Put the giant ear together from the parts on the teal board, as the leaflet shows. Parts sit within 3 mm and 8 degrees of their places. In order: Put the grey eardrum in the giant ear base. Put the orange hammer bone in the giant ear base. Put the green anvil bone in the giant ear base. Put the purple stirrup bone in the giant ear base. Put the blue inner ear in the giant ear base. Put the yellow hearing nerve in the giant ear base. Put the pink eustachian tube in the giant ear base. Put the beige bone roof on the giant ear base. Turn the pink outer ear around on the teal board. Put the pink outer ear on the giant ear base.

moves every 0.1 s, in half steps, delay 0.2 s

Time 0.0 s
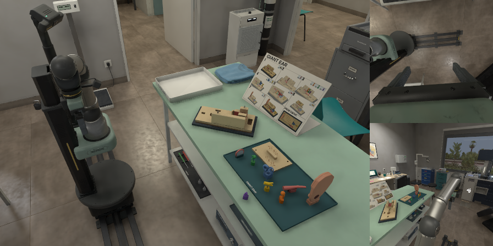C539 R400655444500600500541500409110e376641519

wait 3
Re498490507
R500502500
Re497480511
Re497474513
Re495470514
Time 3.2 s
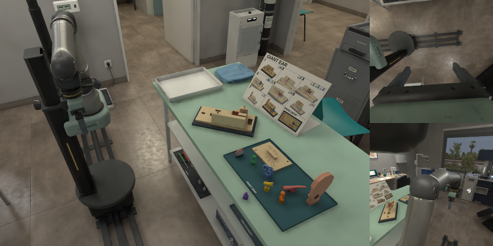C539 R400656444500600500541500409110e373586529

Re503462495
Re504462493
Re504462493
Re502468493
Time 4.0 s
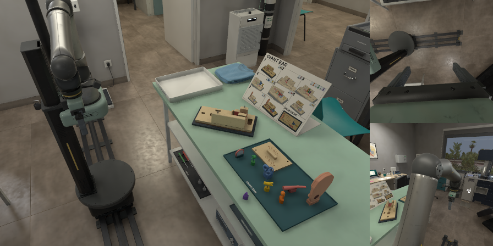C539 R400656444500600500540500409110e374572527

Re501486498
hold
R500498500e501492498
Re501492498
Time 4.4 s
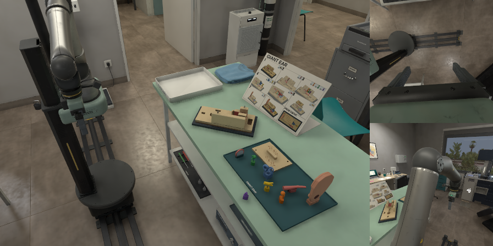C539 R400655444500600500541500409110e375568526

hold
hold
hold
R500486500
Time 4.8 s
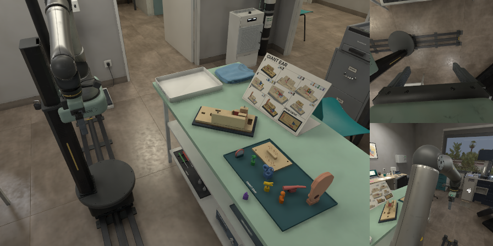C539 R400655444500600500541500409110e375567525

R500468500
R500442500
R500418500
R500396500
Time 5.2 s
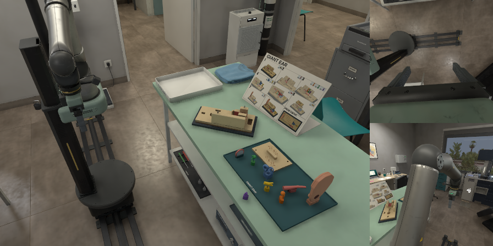C539 R400648444500600500541500409110e374567527

R500382500
R500380500
R500380500
R500380500
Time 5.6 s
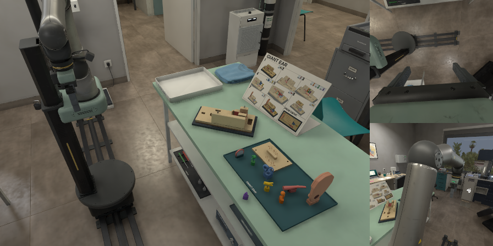C539 R400623444500600500541500409110e372565530

R500382500
R500394498
R500410498
R500428498
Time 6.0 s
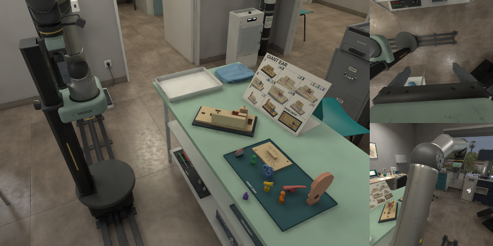C539 R400597444500600500541500409110e374567526

R502444500
R502464500e500514469
R500480500e490508478
R498490499
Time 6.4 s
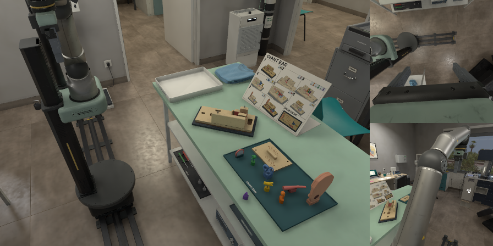C539 R401584444500600500541500409110e375571518

hold
hold
hold
hold
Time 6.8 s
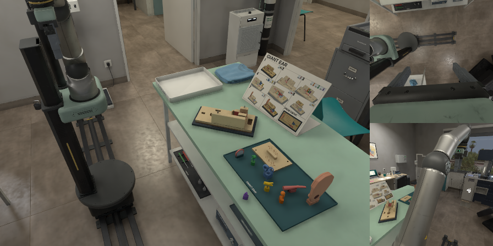C539 R400583444500600500541500409110e375571517

B500496500
B500490500
B500483500
B500475500
B500468500
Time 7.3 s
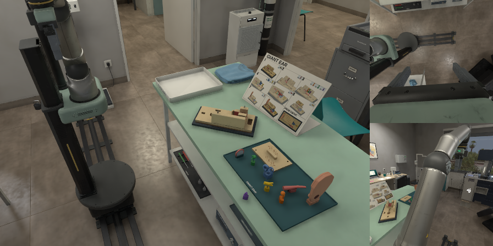C539 R401583441500600500541500409110e376571515

B500462501
B500457501
B500452500
B501447500
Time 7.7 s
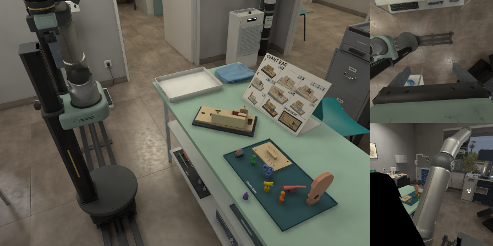C539 R409583425500600500541500409110e383571498

B501442501
B499438501
B499435501
B501433501
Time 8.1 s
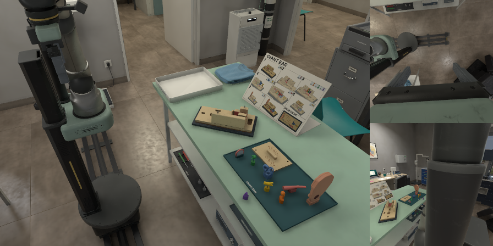C539 R418583405500600500541500409110e391571481

B501431500
B499430500
B499430501
B501431501
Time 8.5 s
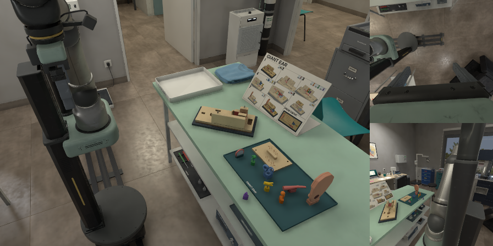C539 R432583374500600500541500409110e406571447

B500432501
B499434501
B500436500
B500440500
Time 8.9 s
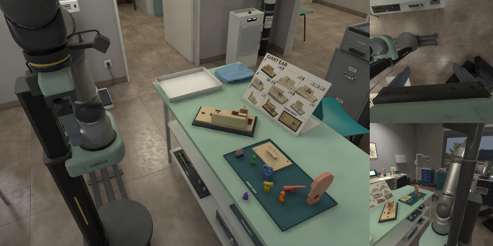C539 R443583349500600500541500409110e416571426

B500444501
B500448501
B500453500
B499459500
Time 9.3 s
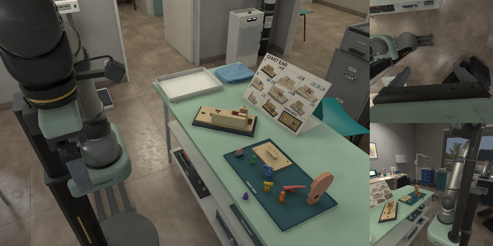C539 R456583323500600500541500409110e430571396

B499466500
B501472501
B500478501
B499485500
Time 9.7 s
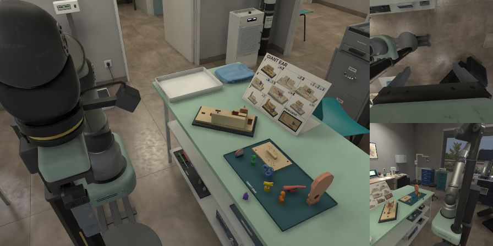C539 R463583308500600500541500409110e436571381

B500493500
hold
hold
hold
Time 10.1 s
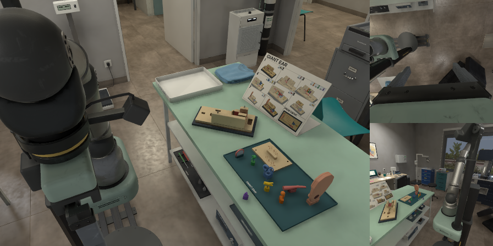C539 R464583305500600500542500409110e438571377

hold
R503512505500500500460
R508526516500500500460
R523540542499500502460
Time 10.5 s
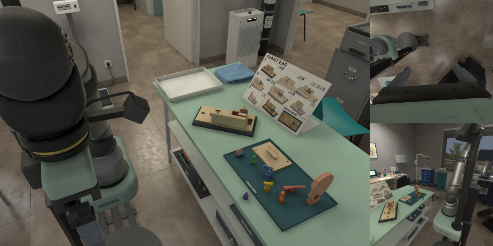C539 R464584305500600500542500409092e437570379

R537548565499500502462
R549550588
R554550600499500502500
R558548605
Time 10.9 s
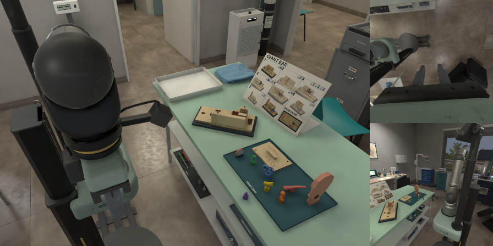C539 R472594318499600500542500409032e434564395

R558544605499500502500
R558542605499500502500
R560542606499500502500
R560544606
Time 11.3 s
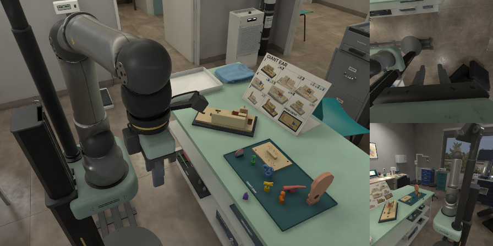C539 R485605342497600498542499409032e428560410

R558544605501500504500
R558544605
R560546604499502502500
R558546605499502502500
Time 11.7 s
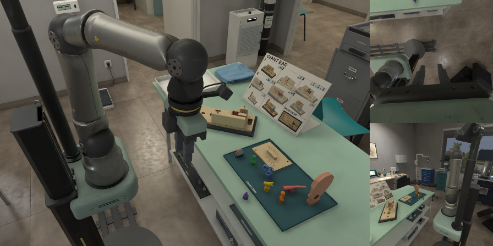C539 R499615365494600497542500409032e426560416

R560546604500500502500
R560548604500500502500
R557548603499500502500
R557552603
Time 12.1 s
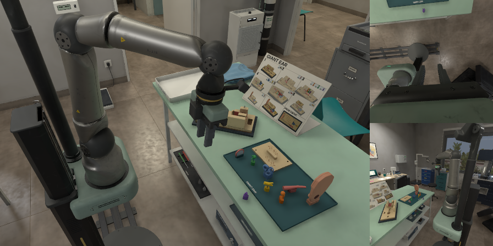C539 R511624386492600496541500409032e429560416

R557554603500500502500
R557554601500500502500
R557556601499500502500e571520488
R556560599
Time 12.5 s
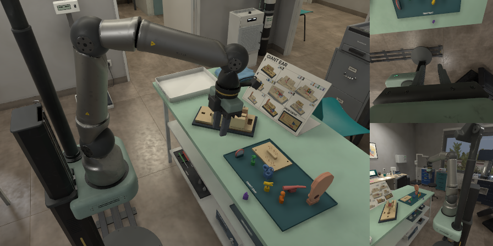C539 R526637412489599495541500409032e443562414

R556564597500500502500
R554568598500500502500
R553572594
R552574590500500502500
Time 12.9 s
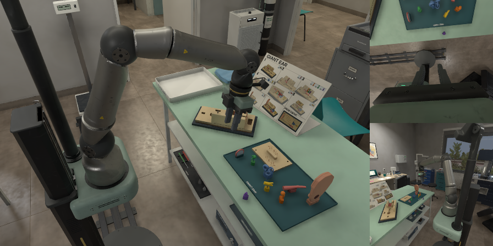C539 R538652434487599494541500409032e462569414

R549580588499500502500
R548588583
R544592575500500500500
R540600566500500500500
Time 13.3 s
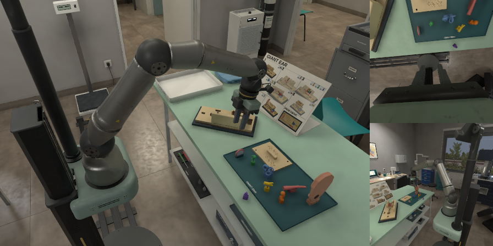C539 R548667451485599493540500409032e477578419

R536606559
R526602545500500500500e554568527
R518594530
R514580515
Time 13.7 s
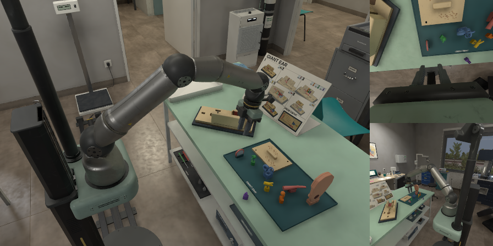C539 R557689466484598493540500408032e492593428

R506562509
R502542501
R502526500
R500512500
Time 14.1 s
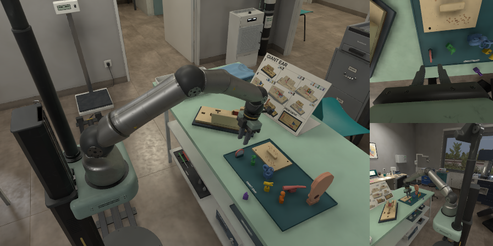C539 R559707469484598493540500408032e501605432

hold
R500500500
hold
R500502500
R498508500
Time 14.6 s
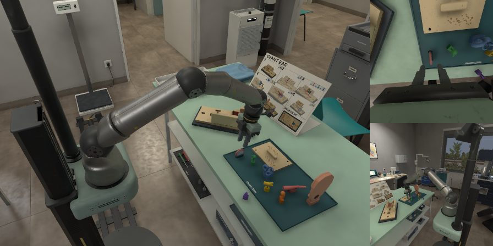C539 R559708469484599493540500408032e501606432

R496520499
R496536499
R496548499500498500500
R496548501
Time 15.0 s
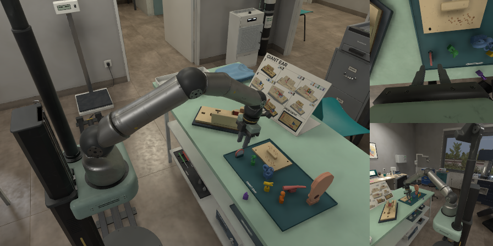C539 R559711469484599493540500408032e502608433

R498538500
R500526500
R502516500
R500508500
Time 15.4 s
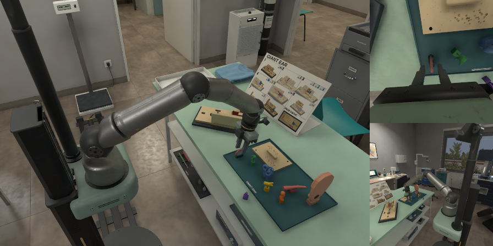C539 R558721469484598493541500409032e504612434

hold
hold
R502500500500500500468
hold
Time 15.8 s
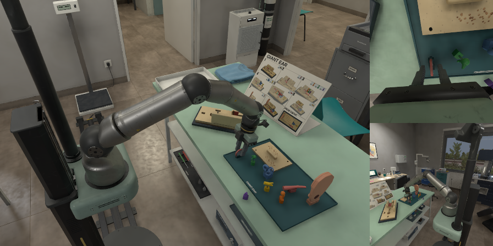C539 R558723469484599493541500409032e504613434

R500500500
hold
hold
hold
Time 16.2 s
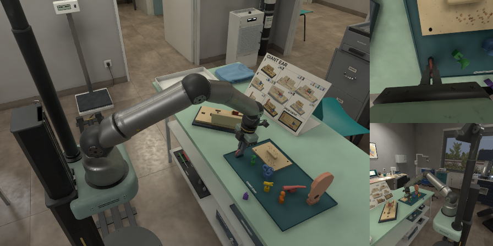C539 R558723469484599493541500409005e505613434

R500488500
R500474500
R500472500
R500480500
R500490500
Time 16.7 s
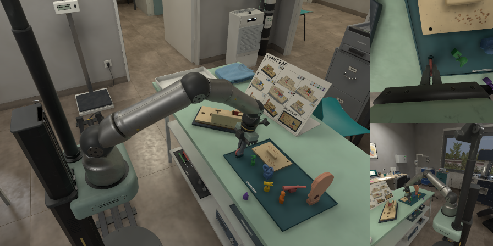C539 R558719469485599493541500409005e503610433

hold
hold
hold
B500497500
B500489500
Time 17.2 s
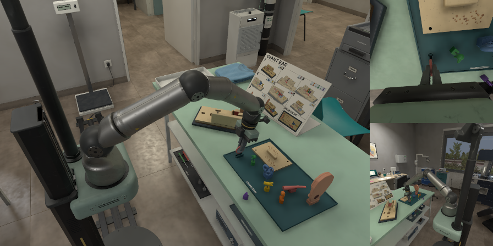C539 R558717469484599493541500409005e503610433

B500482500
B500484500
hold
hold
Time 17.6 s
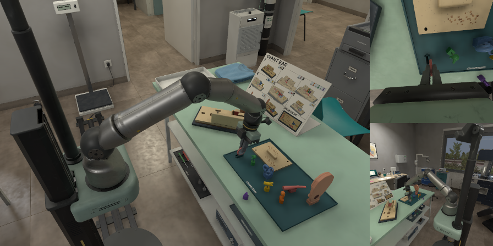C539 R560717464484599493541500409005e505610428

hold
hold
hold
hold
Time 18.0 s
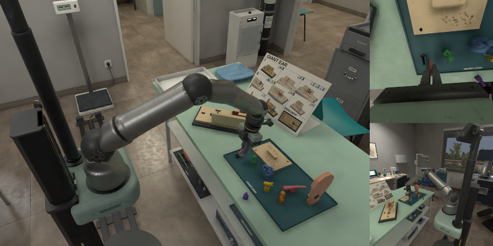C539 R561717464484599493541500409005e505610428

R500486502500502500500
R500470506500506500500
R499454519500516500500
R498444532500530500500
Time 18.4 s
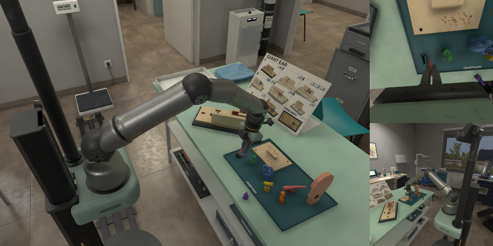C539 R561715464484599493540500408005e505609428

R494444549500548500500
R494450564500560500500
R495458569500566500500
R496466571500568500500
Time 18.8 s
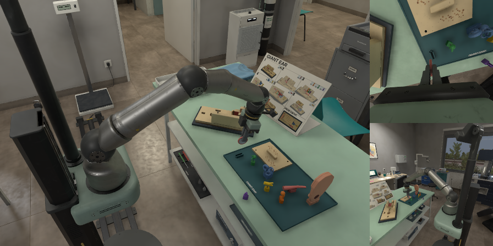C539 R560702475483599499506500400005e501604433

R496472571500568500500
R497478571500568500500
R497482571500568500500
R497486569500568500500
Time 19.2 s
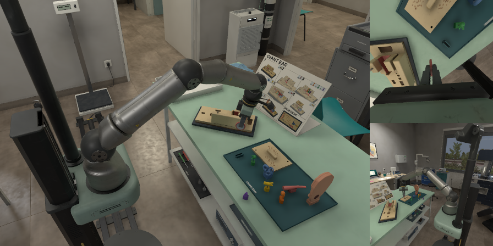C539 R559696489484599506460499408005e498603439

R497490571500568500500
R495492569502568500500e486502535
R497494571502568500500e484504535
R499496568500568500500e482508542
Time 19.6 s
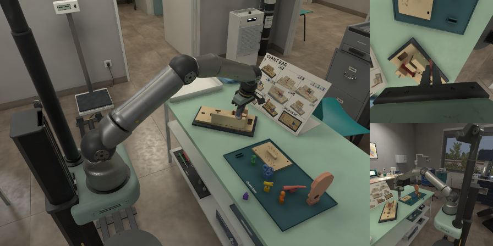C539 R559693507490599514416499446005e494604450

R497500569500568500500e481512546
R496504567500566500500e479514547
R499510562500560498500e482520544
R500514556500554498500e484522541
